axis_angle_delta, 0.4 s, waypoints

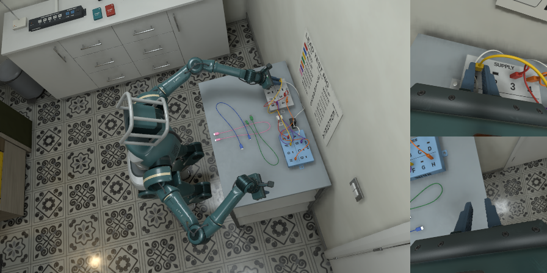R 519 -358 170, 44 1 -90, -1 -100 -1, 25. L 764 257 56, 78 -1 -63, 0 -100 2, 15. Base. Camera 405 -710 1699, -7 41 -91, 97 -19 -16

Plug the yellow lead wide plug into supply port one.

right position: 0.1 0.0 -0.1; rotation: -0.13 -0.98 -0.12 0.4
left position: 0.0 0.0 -2.1; rotation: 0.07 0.99 -0.11 0.7; gripper: 0.0
base: 0.0 0.0 0.0
